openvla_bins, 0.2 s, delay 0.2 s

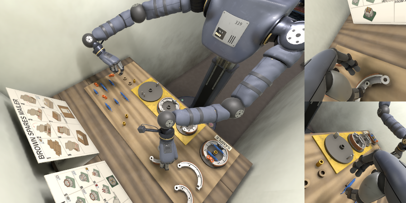R -212 -180 897, 12 69 71, 91 20 -35, 31, tips 15 24 124, 24 70 125, 7 70 126, -10 41 66, -21 39 59. L 47 268 687, -3 55 83, -12 -83 55, 32, tips 14 -23 124, 23 -70 125, 6 -70 125, -10 -40 66, -21 -40 59. Base. Camera 800, 3 -55 -83

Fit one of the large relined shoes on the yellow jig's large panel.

128 128 128 128 128 128 82 128 128 128 128 128 128 128 128 128 128 128 128 128 128 128 128 128 128 127 126 127 85 128 128 128 128 128 128 128 128 128 128 128 128 128 128 128 128 128 128
